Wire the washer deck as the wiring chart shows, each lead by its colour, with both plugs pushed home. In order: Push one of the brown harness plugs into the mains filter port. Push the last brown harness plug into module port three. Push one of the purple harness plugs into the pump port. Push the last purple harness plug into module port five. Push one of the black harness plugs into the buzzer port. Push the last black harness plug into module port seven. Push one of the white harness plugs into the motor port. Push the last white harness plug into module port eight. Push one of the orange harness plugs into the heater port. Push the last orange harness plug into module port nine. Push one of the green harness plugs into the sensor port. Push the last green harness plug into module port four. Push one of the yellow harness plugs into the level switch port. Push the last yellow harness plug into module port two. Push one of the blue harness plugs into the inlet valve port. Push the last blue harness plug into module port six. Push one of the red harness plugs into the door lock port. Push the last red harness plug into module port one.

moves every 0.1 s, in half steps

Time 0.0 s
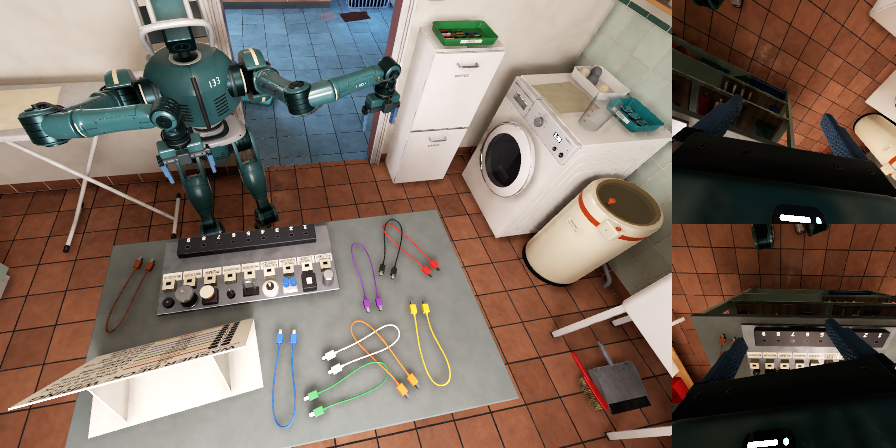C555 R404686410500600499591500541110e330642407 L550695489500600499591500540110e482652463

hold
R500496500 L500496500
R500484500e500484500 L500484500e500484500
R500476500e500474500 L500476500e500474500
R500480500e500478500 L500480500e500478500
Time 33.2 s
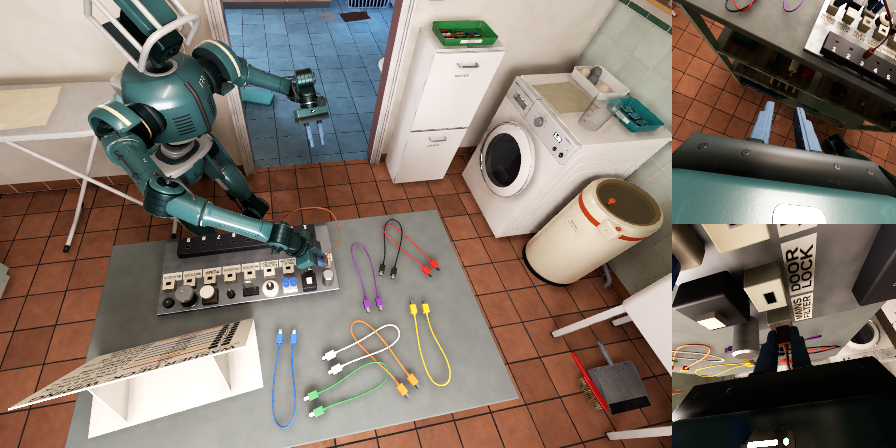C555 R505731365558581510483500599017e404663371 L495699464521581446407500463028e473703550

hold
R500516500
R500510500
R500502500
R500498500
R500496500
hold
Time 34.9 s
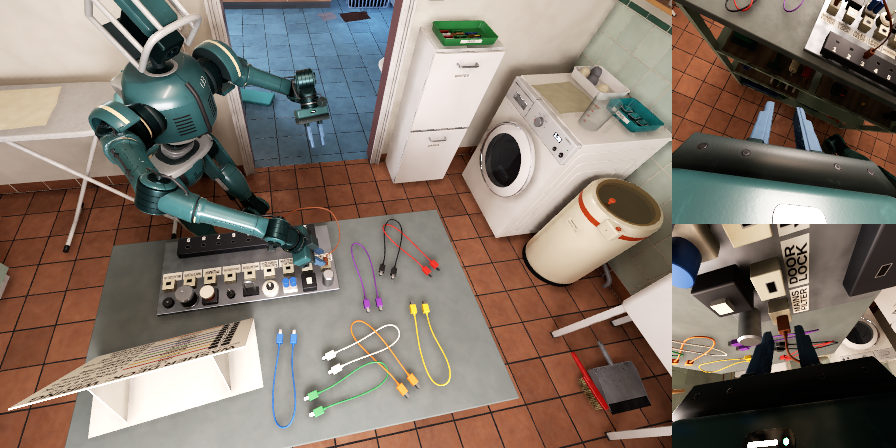C555 R502723364556582509483500599030e401656369 L495699463521581446407500463028e473703550

R484408502500494503500
R481416511496482508510
R468440524492466516500
R455466533488452521500
R447478536484442522500
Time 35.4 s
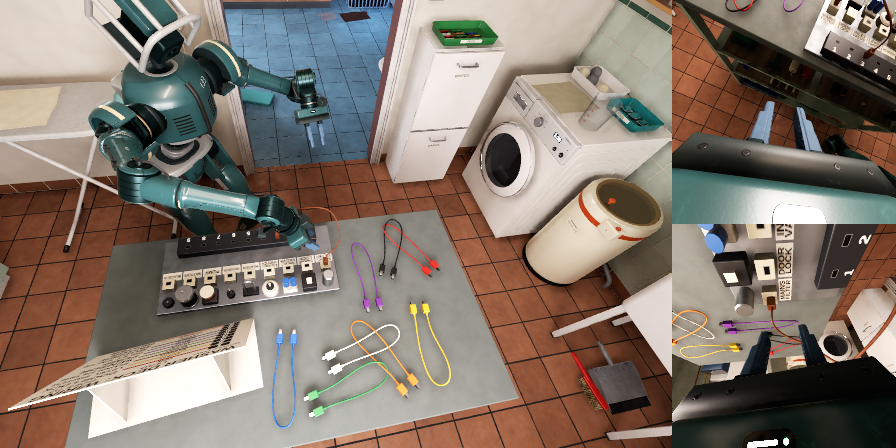C555 R495705368545588516461503592040e396646369 L495699464521581446407500463028e473703550

R444486536481438521500
R445488533477438519500e500474510
R445490530476438518500e498470511
R446490525475438516500
R449490522475438513500
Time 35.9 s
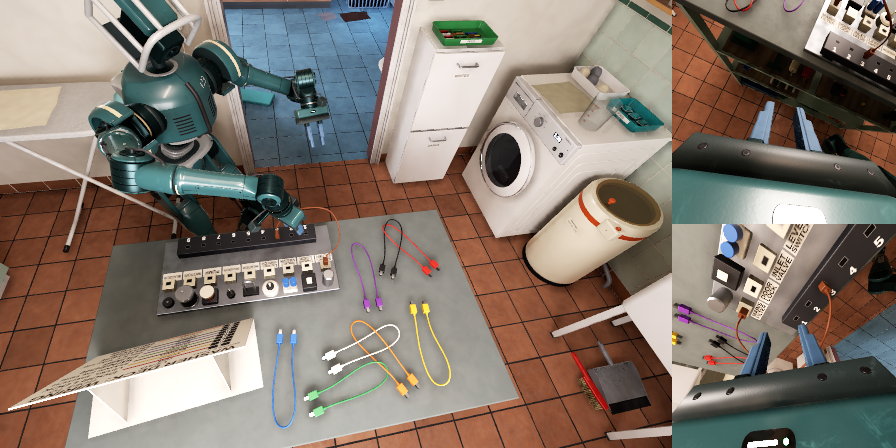C555 R481702376521597515420508559040e395640370 L495699464521581446407500463028e473703550

R453490520474438512500
R454490519472438508500
R457490516472438506500
R459488515471438504500
R460486517471438501500
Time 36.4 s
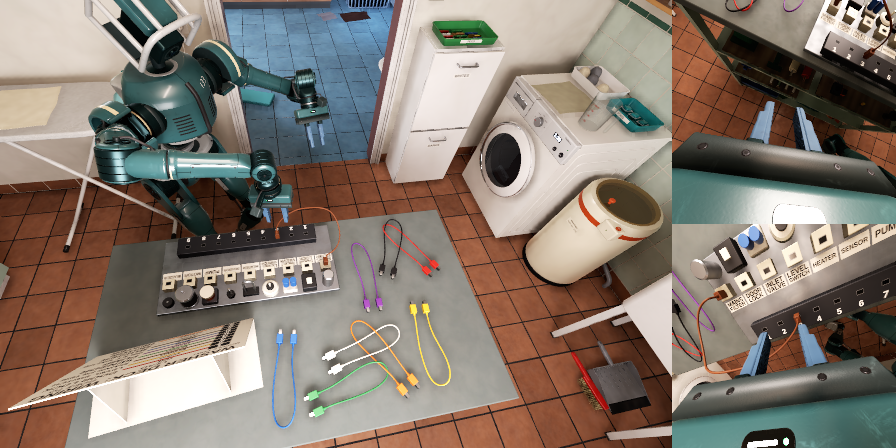C555 R469699381508600497400509502040e391633371 L495699464521581446407500463028e473703550

R463484520470440500500
R465482520470440497500
R467480519471440494500e460470500
R471480521471440491500e456472498
R475482521476448491500e459480495
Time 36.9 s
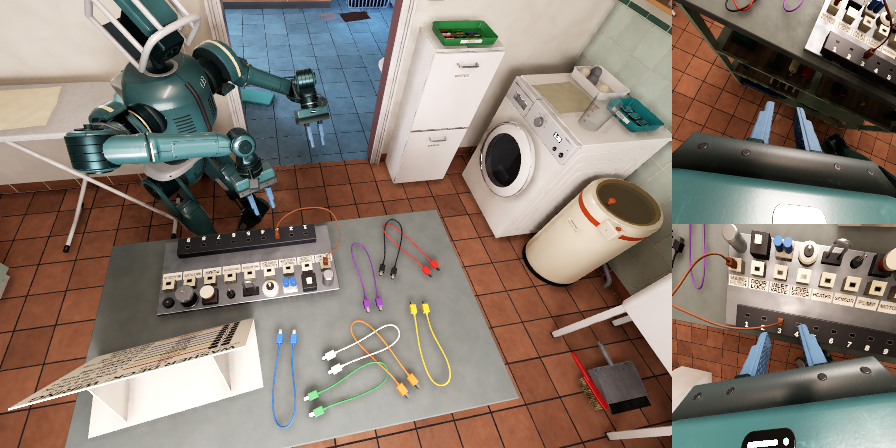C555 R459693387522594475419503441040e381625371 L495699464521581446407500463028e473703550

R482484516483462490500
R489490508491478494500
R495496504496490498500
hold
hold
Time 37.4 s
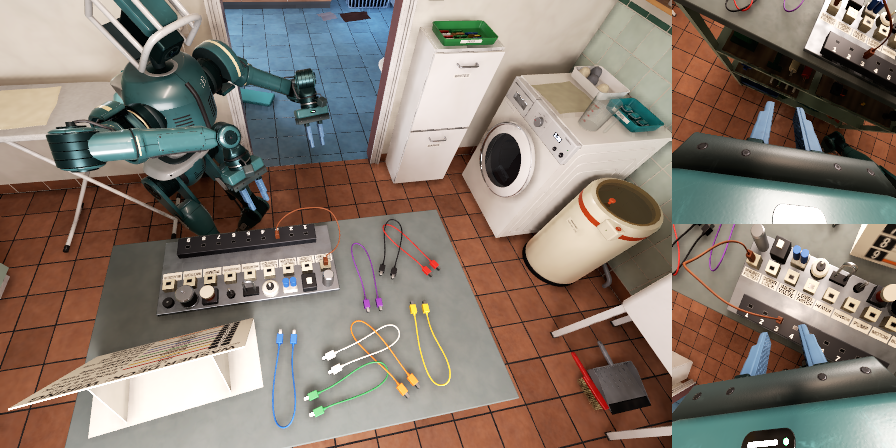C555 R456691390531590471432500426040e376624369 L495699464521581446407500463028e473703550

hold
B506504498
B516510493
L504502499500500500500 B527517488
B537523484
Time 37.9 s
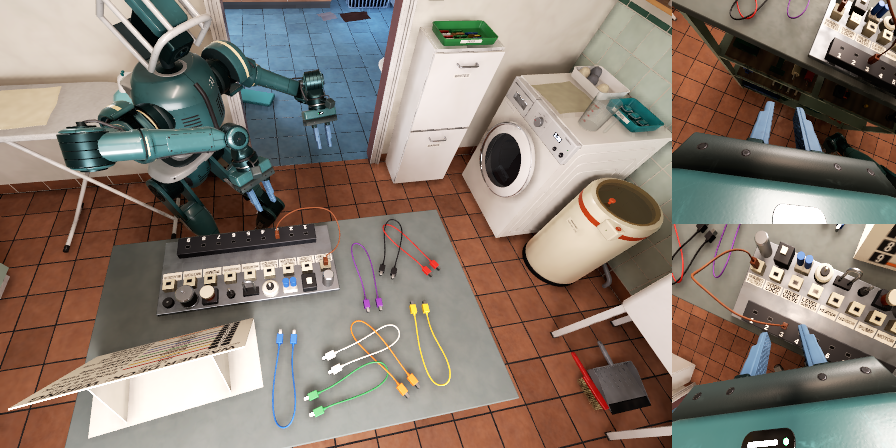C555 R463691388531591471430500428040e380624370 L504699461520581445406500466028e481703549

B544528481
B549531479
B552533477
B552532477
B548530479
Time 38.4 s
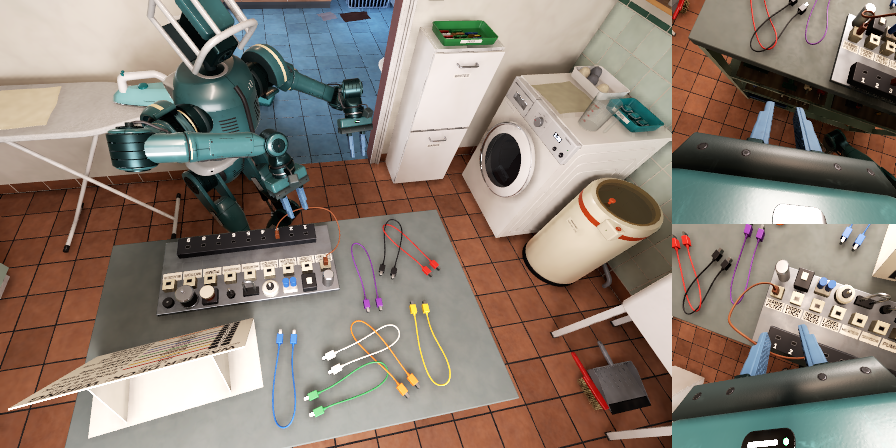C555 R484691383528591468425500433040e402624371 L531699453516581444404500473028e517703541

B542527482
B534522485
B525516489
B514509494
L496498501
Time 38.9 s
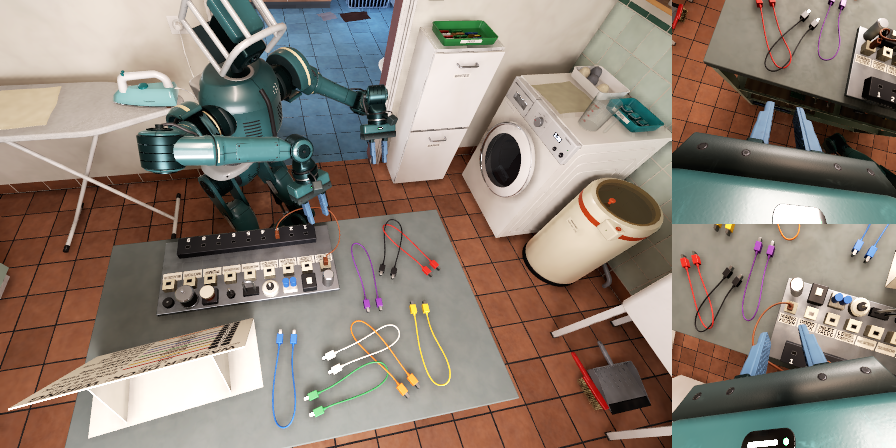C555 R499691379526591467422500437040e416624371 L549699446513581443403500478028e539703535

hold
B500500499
B503501498
B504503498
B505503499
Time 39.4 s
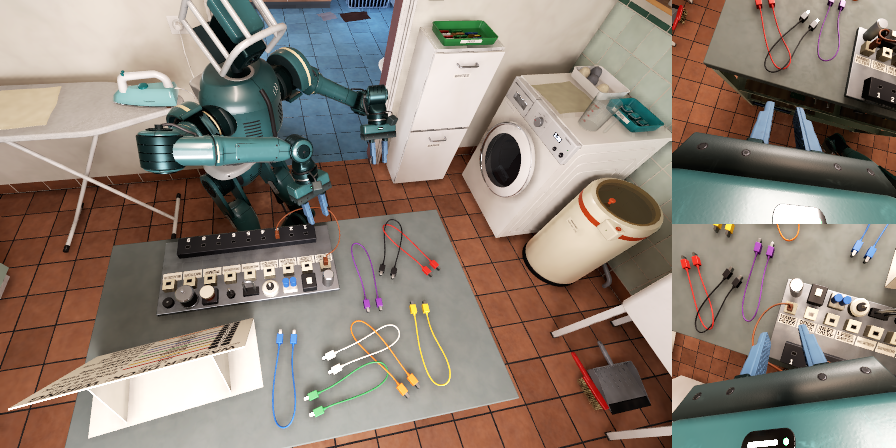C555 R499691378527591467422500438040e417624371 L549699445513581443402500478028e540703535

B505504498
B506504497
B507504497
B507504497
B507505497
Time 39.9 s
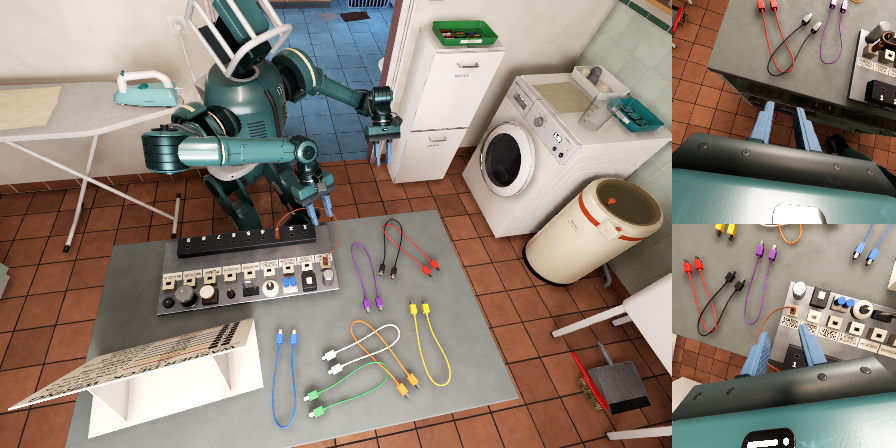C555 R502691377526591467421500438040e419624371 L553699444512581443402500479028e544703533

B508505497
B509506496
B509506496
B508506496
B509505496
